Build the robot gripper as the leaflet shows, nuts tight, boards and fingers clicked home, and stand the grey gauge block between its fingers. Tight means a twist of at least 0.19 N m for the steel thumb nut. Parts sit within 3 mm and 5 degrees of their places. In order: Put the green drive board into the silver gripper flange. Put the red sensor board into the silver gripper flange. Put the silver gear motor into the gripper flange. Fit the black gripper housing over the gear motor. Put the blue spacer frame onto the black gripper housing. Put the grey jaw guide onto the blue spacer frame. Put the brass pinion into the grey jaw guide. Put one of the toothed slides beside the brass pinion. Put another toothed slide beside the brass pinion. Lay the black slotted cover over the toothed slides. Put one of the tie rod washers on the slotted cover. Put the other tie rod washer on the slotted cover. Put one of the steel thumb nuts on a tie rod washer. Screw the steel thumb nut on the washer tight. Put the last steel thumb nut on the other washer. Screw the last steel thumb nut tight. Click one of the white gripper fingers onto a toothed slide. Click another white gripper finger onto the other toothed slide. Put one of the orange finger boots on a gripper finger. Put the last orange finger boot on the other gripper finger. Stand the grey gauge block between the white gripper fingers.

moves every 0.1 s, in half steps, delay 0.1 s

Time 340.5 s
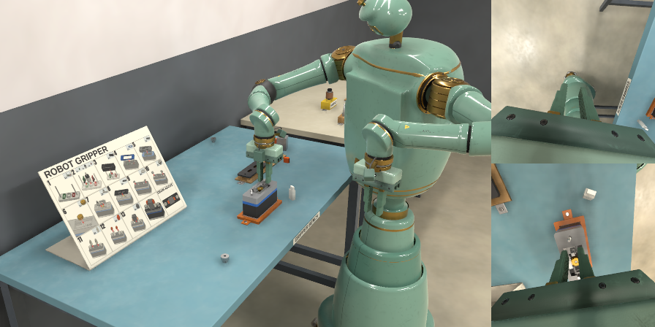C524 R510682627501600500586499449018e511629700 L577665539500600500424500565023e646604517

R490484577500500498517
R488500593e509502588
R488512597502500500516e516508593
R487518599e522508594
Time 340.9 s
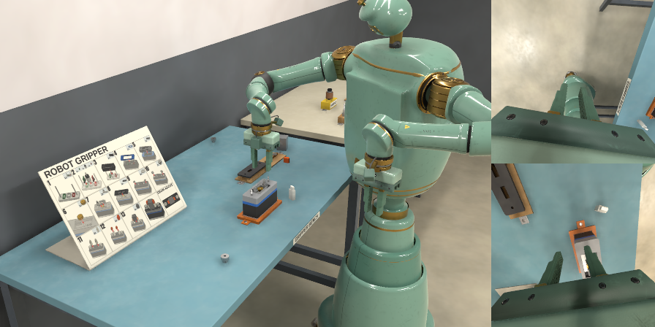C524 R508678641501600500586499449042e511626714 L577665539500600500424500565023e646604517

R488522597500500500515
R488524595
R488526597502500500504
R488528595
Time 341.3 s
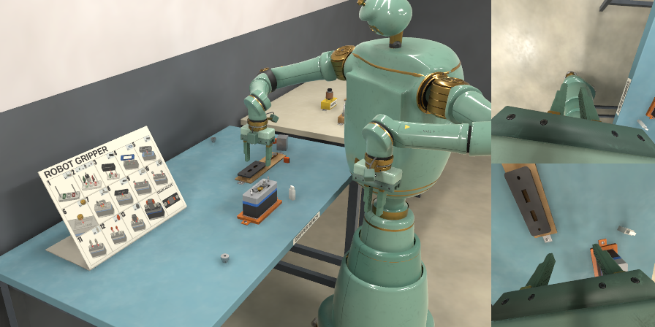C524 R505683662500600500586500449073e517627734 L577665539500600500424500565023e646604517

R489530589
R490530581
R491528569
R493526554
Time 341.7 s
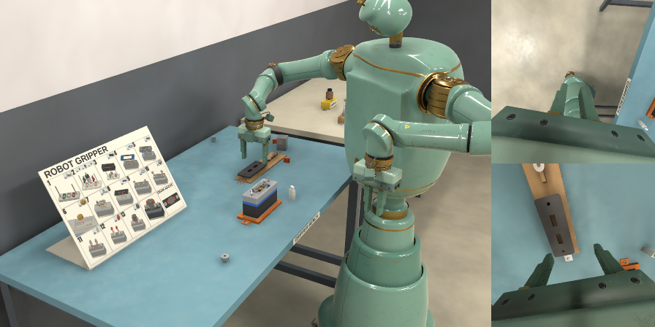C524 R502689682500600500586500449077e526626750 L577665539500600500424500565023e646604517

R495520540
R497516524
R498512512
R499506506
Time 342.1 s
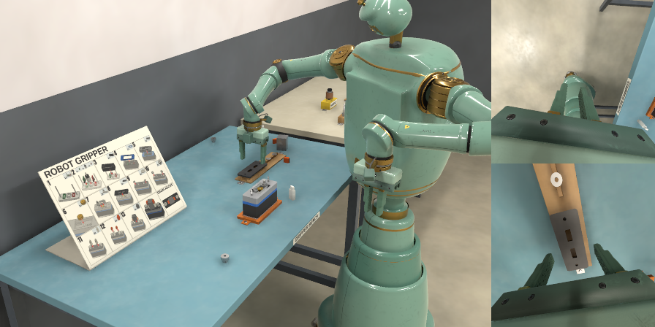C524 R501694691500600500586500449077e530624756 L577665539500600500424500565023e646604517

hold
hold
hold
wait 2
R502508500
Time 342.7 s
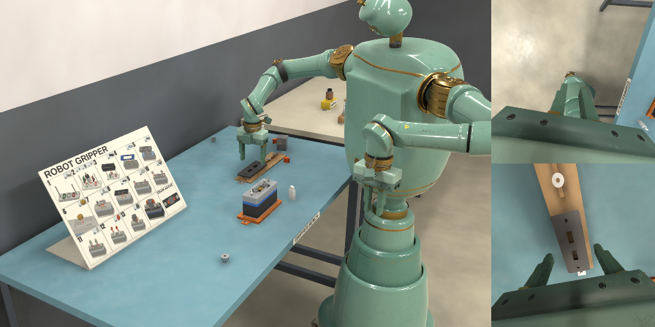C524 R500695692500600501586501449077e530625756 L577665539500600500424500565023e646604517

R502518500
R500528502
R500534502
R500528500
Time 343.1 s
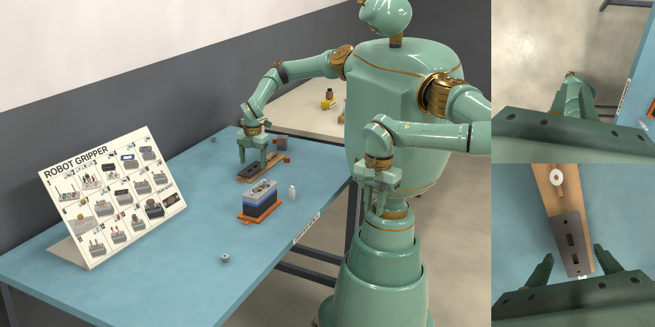C524 R500700692500600501586500449077e531626755 L577665539500600500424500565023e646604517

R500518502
R500508502
R502502500
hold
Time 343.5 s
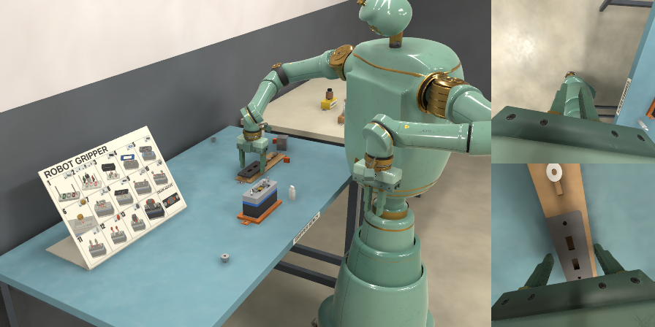C524 R500703692500600500586500449077e531628755 L577665539500600500424500565023e646604517

R502500500498500500468
hold
R500498500500500500500
R500498500
hold
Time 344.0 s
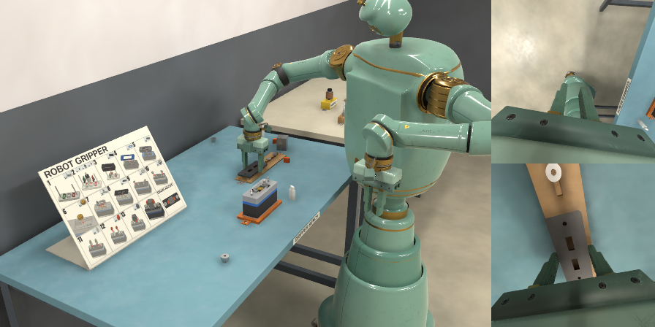C524 R501703692500600500586500449056e531628755 L577665539500600500424500565023e646604517

hold
R500490500
R501478496
R500466482
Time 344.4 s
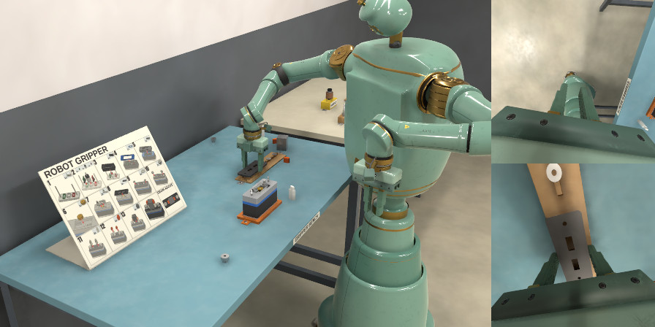C524 R500702692500600500586500449056e531628755 L577665539500600500424500565023e646604517

R501456464
R501450442
R500448421
R499452411
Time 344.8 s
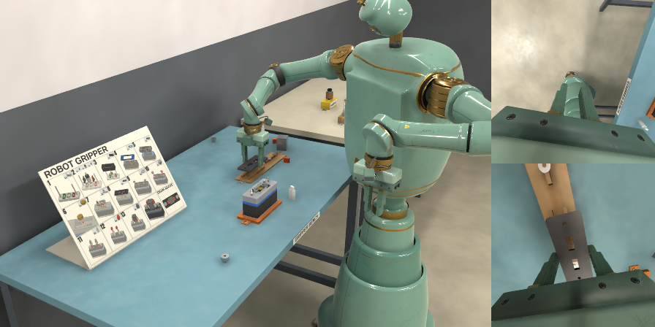C524 R501692682500600500586500449056e527627751 L577665539500600500424500565023e646604517

R500456405
R500460405
R500462403
R502466404
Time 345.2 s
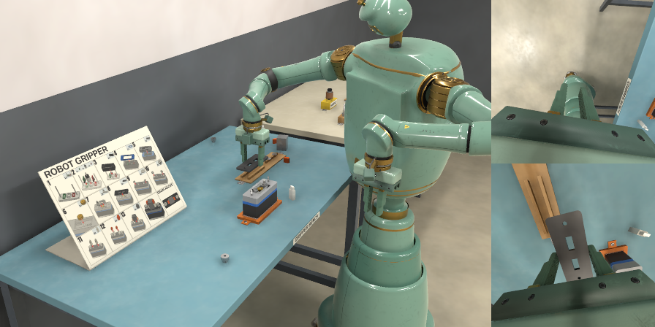C524 R501683661500600500586500449056e517628735 L577665539500600500424500565023e646604517

R502468405
R501474411
R500480421
R500488437498500502500
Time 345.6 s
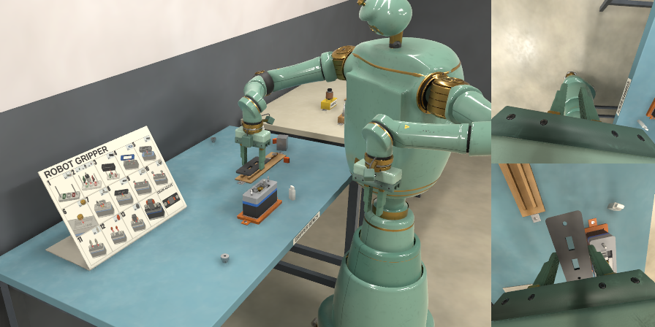C524 R501677641501600501586500449056e511626715 L577665539500600500424500565023e646604517

R500494454
R500500470
R500504484
R501504494
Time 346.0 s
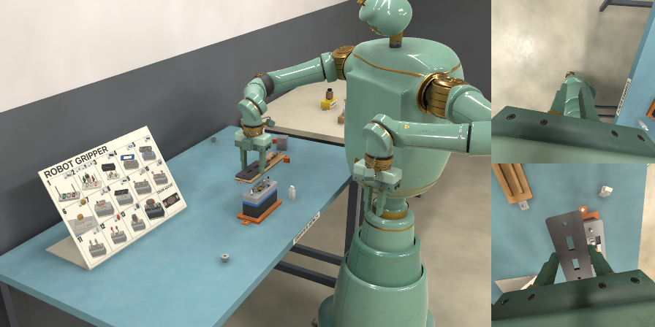C524 R501677632500600500586500449056e510625705 L577665539500600500424500565023e646604517

hold
hold
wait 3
R505500493
R510500483
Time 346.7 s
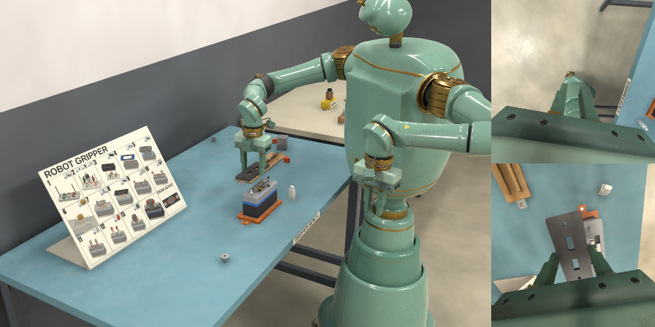C524 R501677631500600500586500449056e510625704 L577665539500600500424500565023e646604517

R518502470
R521504458500500498500
R521508458
R518512468
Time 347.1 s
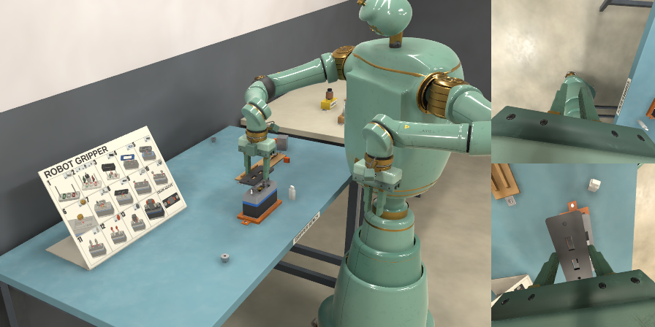C524 R505678624501600500586499449056e510626698 L577665539500600500424500565023e646604517

R510512483498500500500
R505510495
R502508500
R500506500
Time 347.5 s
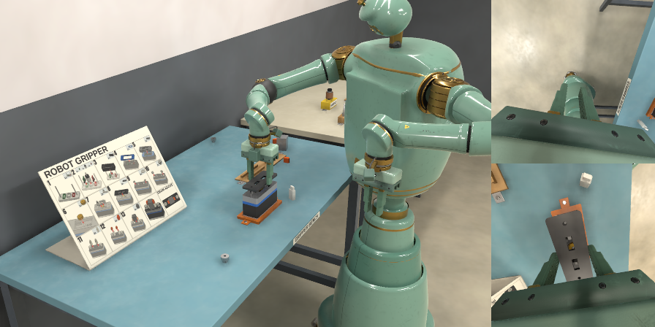C524 R507681621501600499586498449056e511627694 L577665539500600500424500565023e646604517

R500504500
R502506500
R502508502
R500506502
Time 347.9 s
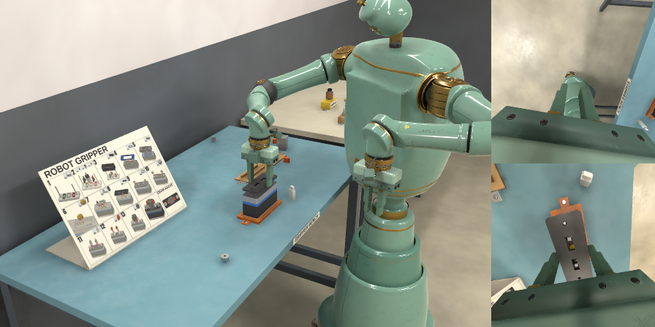C524 R507683621501600499586498449056e512628694 L577665539500600500424500565023e646604517

R500504500
hold
hold
hold
R500502502
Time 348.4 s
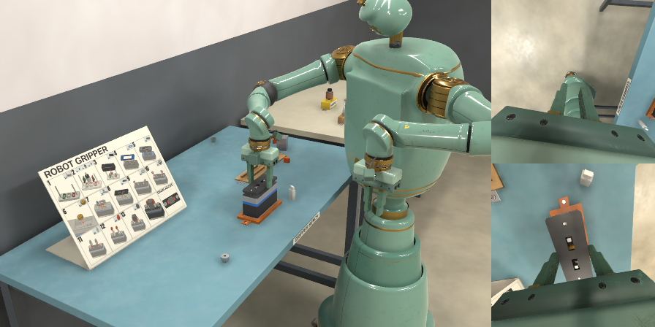C524 R507684621501600499586498449056e512629694 L577665539500600500424500565023e646604517

R500506502e504512499
R502508500
R502508500
hold
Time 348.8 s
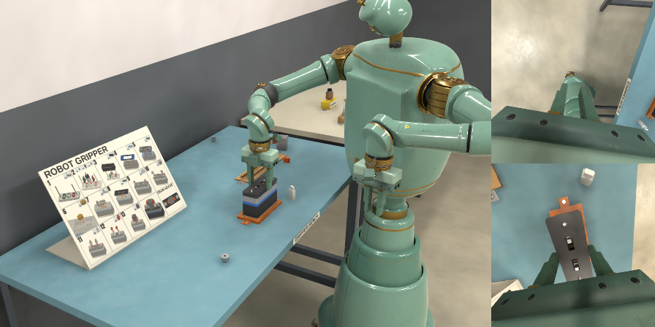C524 R507685621501600499586498449056e513631694 L577665539500600500424500565023e646604517

hold
hold
R500500500
R500502500
R502502500
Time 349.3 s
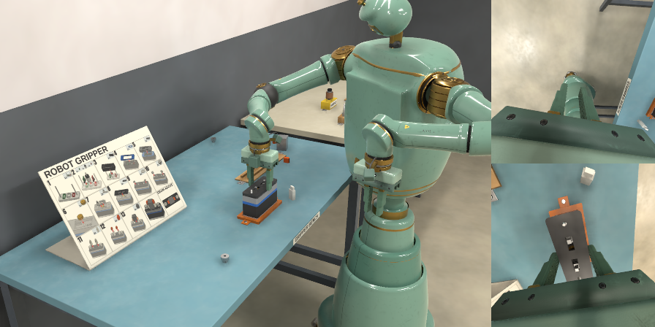C524 R507686621501600499586498449056e513631694 L577665539500600500424500565023e646604517

R502502500
hold
hold
hold
R500500500500500500510
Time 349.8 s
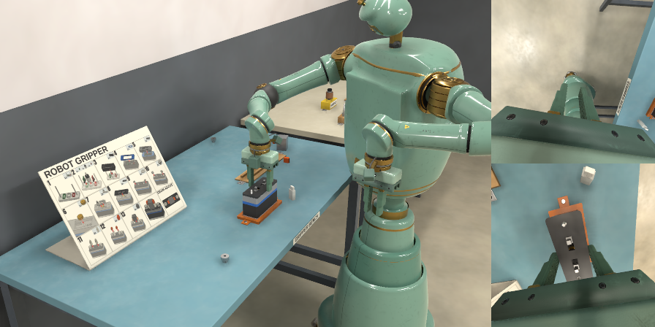C524 R507687621501600499586499449056e513632693 L577665539500600500424500565023e646604517

hold
hold
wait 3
R502488502
R499478504
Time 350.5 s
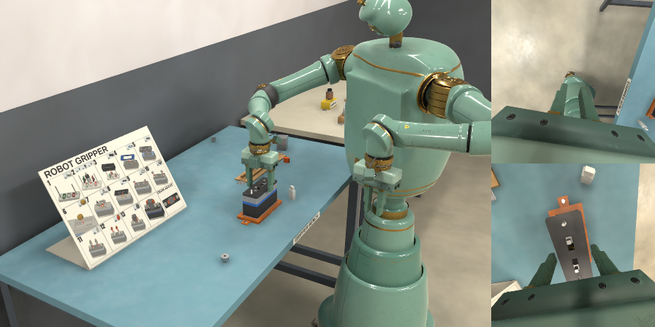C524 R507687621501600499586499449066e513632693 L577665539500600500424500565023e646604517

R498464512
R497456526
R490464559
R489482589500500500495
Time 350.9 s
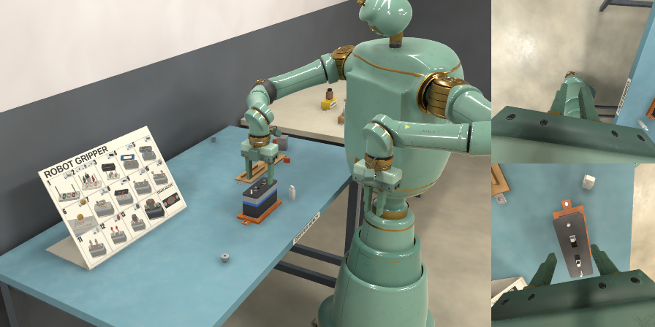C524 R506680623501600499586499449066e511628696 L577665539500600500424500565023e646604517

R491496604
R492502608502500500495
R496508608
R500510609502500498495e529504603
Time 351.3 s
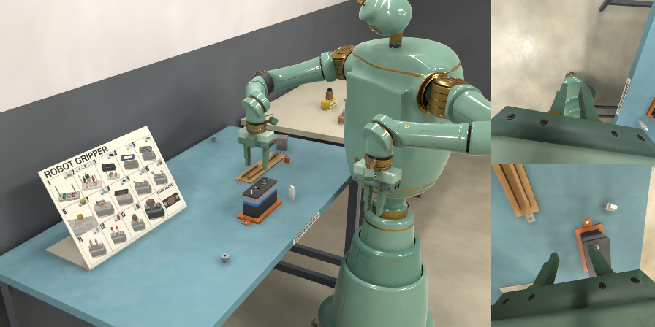C524 R504678644500600499586500449056e511625717 L577665539500600500424500565023e646604517

R504512609
R508514610500500498496
R515516607
R517516605502500500495
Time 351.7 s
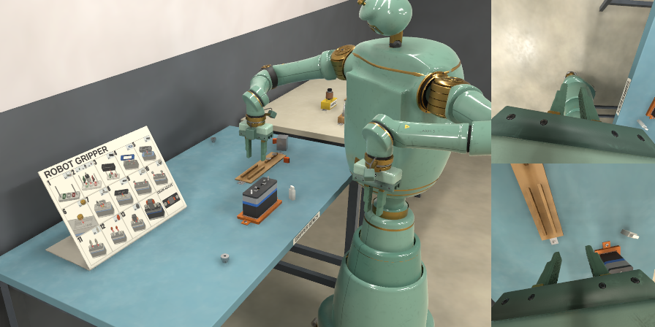C524 R504680668500600499586499449047e519625739 L577665539500600500424500565023e646604517

R521518603
R525518604
R529518603
R532520601
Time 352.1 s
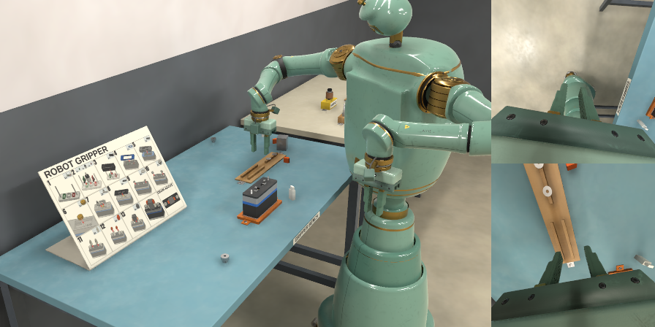C524 R508684690500600500586500449042e532620759 L577665539500600500424500565023e646604517

R536522599
R538522596
R538520585500498500500
R537518573
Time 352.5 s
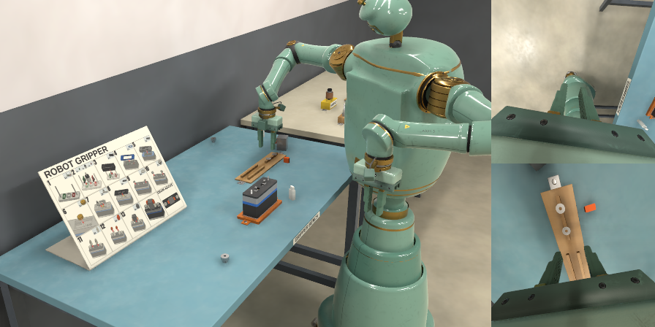C524 R515689712500600500586500449042e547607772 L577665539500600500424500565023e646604517

R531518558
R522516545
R515514528
R510512517
